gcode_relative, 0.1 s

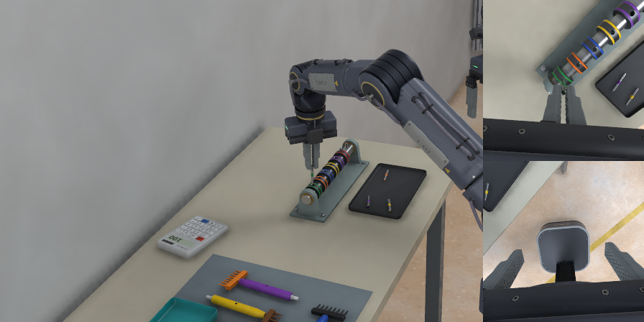R 444 -33 250, 0 0 -100, 0 -100 0, 110. L 618 341 132, 7 -1 -100, -18 -98 0, 6. Camera -886 1056 1032, 83 -30 -47, -38 -92 -9

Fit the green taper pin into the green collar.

T2 G91 G1 X0.1 Y0.4 Z-2.2 A-0.3 B0.3 C0.0 S0.0
